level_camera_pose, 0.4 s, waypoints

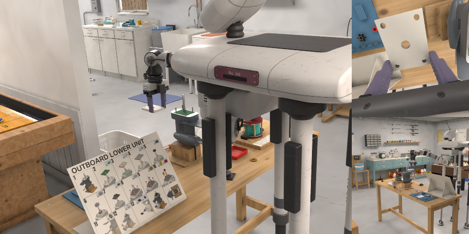R -122 545 1692, -1 100 0, 72 1 70, 63. Base. Camera 858, -2 33 94, 100 7 0
R470636673499600500572501570063 B500500500

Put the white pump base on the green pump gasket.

R498622691500600500572500570060
